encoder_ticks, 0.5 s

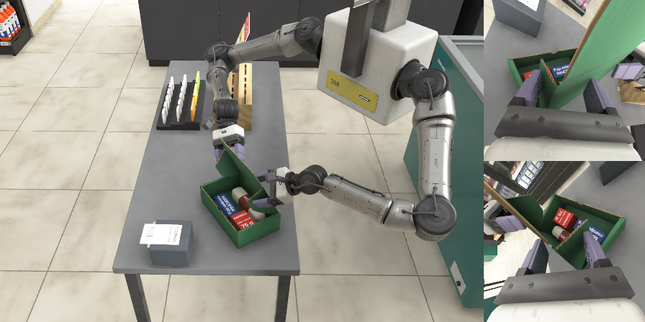R joints 47 57 -68 122 55 -31 -138, 479 -139 166, 47 70 -53, 54 -71 -46, 61. L joints 52 41 -74 117 37 -36 -128, 501 33 166, 49 -72 -49, -62 -69 38, 74. Torso joints 371. Base. Camera 1161 752 1108, -48 -59 -65, -77 63 0
2579,2693,1273,3435,2673,1694,478,61,2635,2511,1209,3374,2471,1639,595,74,371,0,0,2048

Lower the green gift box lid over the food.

2578,2654,1272,3344,2753,1717,512,61,2675,2483,1167,3274,2587,1675,570,73,371,0,0,2048
